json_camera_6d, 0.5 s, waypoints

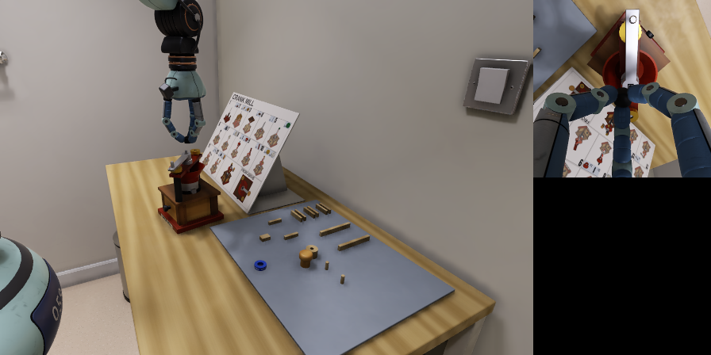R -186 -98 752, -2 92 38, -77 -26 58, 13, tips 0 -14 146, 13 7 146, -12 7 145. Base. Camera 428, 3 -92 -39
{"arm": {"position": [-0.186, -0.098, 0.752], "rotation": [-0.637, 0.282, -0.718, -0.771, -0.260, 0.581], "gripper": 0.013, "thumb": [0.000, -0.014, 0.146], "index": [0.013, 0.007, 0.146], "middle": [-0.012, 0.007, 0.145]}, "base": [0.000, 0.000, 0.000]}

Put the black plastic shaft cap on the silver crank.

{"arm": {"position": [-0.195, -0.094, 0.765], "rotation": [-0.636, 0.281, -0.719, -0.771, -0.266, 0.579], "gripper": 0.000, "thumb": [0.000, 0.001, 0.138], "index": [-0.006, -0.004, 0.134], "middle": [0.005, -0.003, 0.134]}, "base": [0.000, 0.000, 0.000]}
